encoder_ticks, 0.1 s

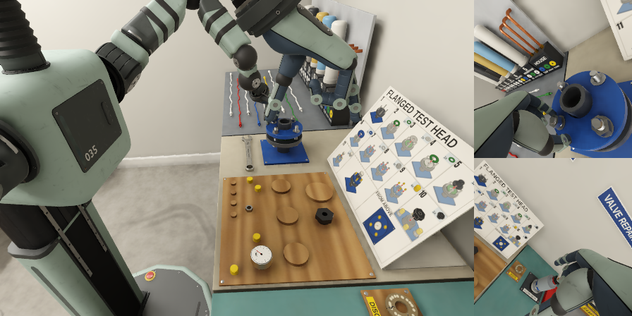R joints 149 21 64 95 71 -20 -18, 508 -104 427, -1 0 -100, 100 1 -1, 61, tips 13 -11 103, 13 89 104, 5 37 62, -9 34 56. L joints 139 43 5 112 45 20 14, 457 455 121, 1 0 -100, -60 -80 0, 21, tips 12 -18 105, 11 -66 106, 6 -37 62, -8 -33 55. Torso joints 739. Base. Camera 464 -390 573, -14 79 -59, 99 12 -6
3748,2289,2780,3127,2858,1825,1841,61,13,-11,103,13,89,104,5,37,62,-9,34,56,3632,2540,2099,3327,2558,2280,2208,21,12,-18,105,11,-66,106,6,-37,62,-8,-33,55,739,0,0,2048

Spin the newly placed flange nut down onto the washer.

3749,2289,2781,3128,2859,1824,1843,61,13,-11,103,13,88,104,5,37,62,-8,34,56,3609,2533,2110,3275,2541,2251,2184,18,12,-18,105,13,-60,105,6,-37,62,-8,-34,55,739,0,0,2048
